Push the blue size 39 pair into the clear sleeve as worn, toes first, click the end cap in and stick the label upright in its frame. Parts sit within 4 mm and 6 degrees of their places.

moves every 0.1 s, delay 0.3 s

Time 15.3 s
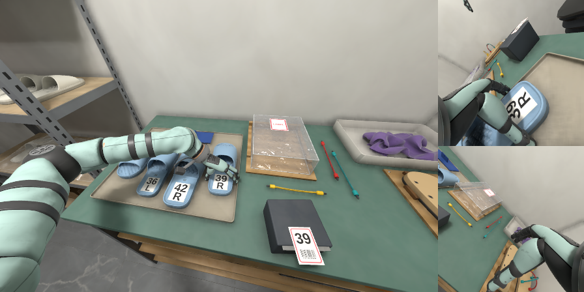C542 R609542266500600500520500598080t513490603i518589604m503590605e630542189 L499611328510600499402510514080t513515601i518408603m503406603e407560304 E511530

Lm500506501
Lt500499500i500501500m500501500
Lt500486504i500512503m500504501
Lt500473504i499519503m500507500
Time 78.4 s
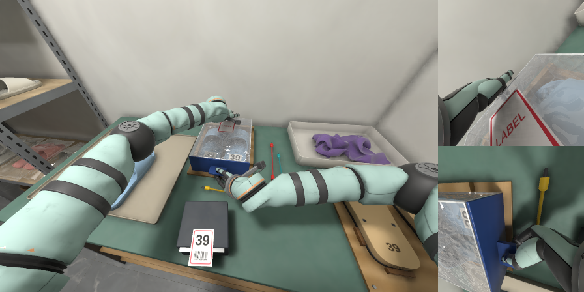C542 R496604332445506583501600493000t512532604i518544606m503545605e587560285 L508601399506598521474521406000t554419567i519429588m504429593e451552313 E511530

L500499494i500511498
Rt507536478i498475485 Li500513498m500505499
Li500515497m500506499
Li499516496m500507499
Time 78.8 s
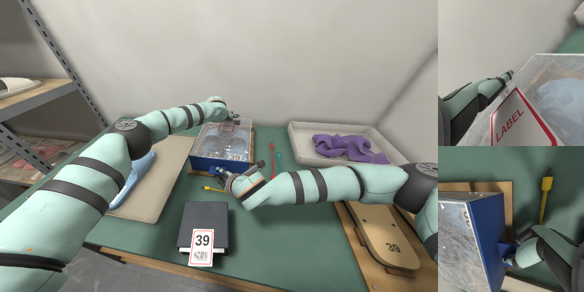C542 R496604333445506583501600493000t511532604i518543605m503545605e587560284 L508601398506598520474521406000t554419567i520424589m504425594e449551313 E511530

Li499517496
Li499518495m500508498
Li500519494
Li500519494
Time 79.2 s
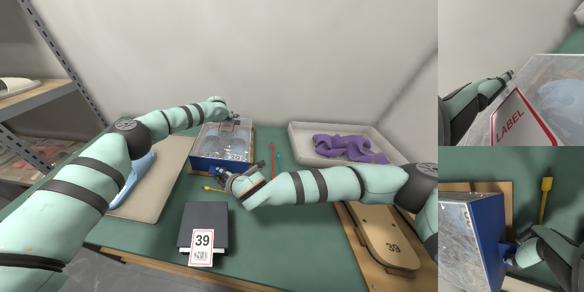C542 R496604333445506583501600493000t511532604i517544605m503545605e587560284 L508601398506598520475521406000t554419567i519425589m504426594e449551313 E511530

Li500519493m500507498
Li499519493
Li499519493
Li499519493
Li499519493
R502497509 Li499519492m500505499
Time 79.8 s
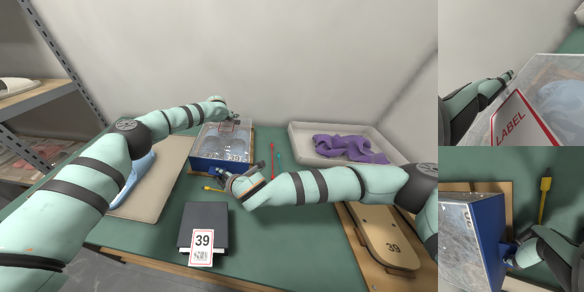C542 R496604332445506583500600493000t510532604i517544605m503545605e587560284 L508601399506598520475520405000t554419567i520429588m504429593e450551313 E511530

R502497510 L500499493i499520492
R502497511
R503497511 L500500492m500504500
R503498511 L500500491i499520492
R503498513 Lm500504500
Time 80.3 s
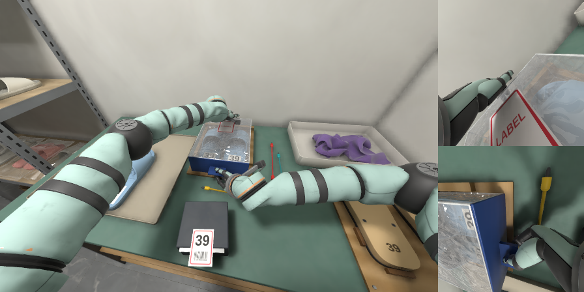C542 R496604333444506583500600493000t509533604i517544606m503545605e587560284 L508601398505598520475520405000t554419567i520430588m504431593e449550313 E511530

L500501492i499522491m500504499
hold
Li500524490
L501501493
